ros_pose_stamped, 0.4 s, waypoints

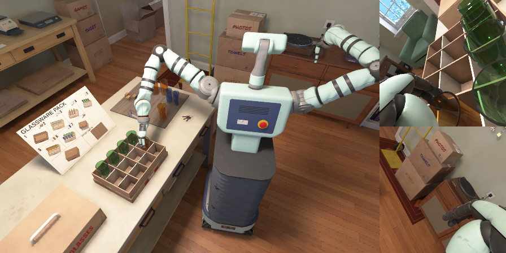R 429 -347 1154, 0 0 -100, 100 0 0, 81, tips 13 -10 103, 18 89 104, 3 90 105. L -124 541 883, -1 -2 -100, 98 21 -2, 47, tips 13 -8 105, 18 -68 105, 3 -69 105. Base. Camera -826 161 1768, 69 12 -71, 17 -99 -1
right_pose: {position: {x: 0.4294, y: -0.3470, z: 1.1538}, orientation: {x: -0.707, y: -0.707, z: 0.001, w: 0.002}}
right_gripper: {position: 0.0806}
right_thumb: {thumb_x: 0.0126, thumb_y: -0.0104, thumb_z: 0.1033}
right_index: {index_x: 0.0178, index_y: 0.0890, index_z: 0.1043}
right_middle: {middle_x: 0.0034, middle_y: 0.0896, middle_z: 0.1053}
left_pose: {position: {x: -0.1243, y: 0.5406, z: 0.8829}, orientation: {x: 0.630, y: 0.776, z: -0.011, w: 0.001}}
left_gripper: {position: 0.0474}
left_thumb: {thumb_x: 0.0134, thumb_y: -0.0083, thumb_z: 0.1045}
left_index: {index_x: 0.0179, index_y: -0.0680, index_z: 0.1053}
left_middle: {middle_x: 0.0030, middle_y: -0.0686, middle_z: 0.1054}
base: {forward: 0.0000, left: 0.0000, turn_left: 0.000}

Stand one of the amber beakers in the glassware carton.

right_pose: {position: {x: 0.4294, y: -0.3474, z: 1.1537}, orientation: {x: -0.707, y: -0.707, z: 0.001, w: 0.002}}
left_pose: {position: {x: -0.1237, y: 0.5406, z: 0.8808}, orientation: {x: 0.630, y: 0.776, z: -0.010, w: 0.001}}
left_gripper: {position: 0.0327}
left_thumb: {thumb_x: 0.0136, thumb_y: -0.0231, thumb_z: 0.1026}
left_index: {index_x: 0.0170, index_y: -0.0593, index_z: 0.1042}
left_middle: {middle_x: 0.0039, middle_y: -0.0611, middle_z: 0.1039}
